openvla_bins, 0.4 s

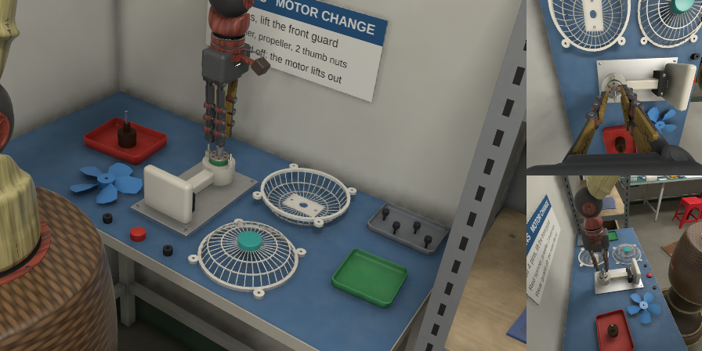R -84 -90 1307, -10 84 53, -54 40 -74, 27. Base. Camera 1565, 9 -84 -54

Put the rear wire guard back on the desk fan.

157 134 99 127 188 157 62 128 128 128
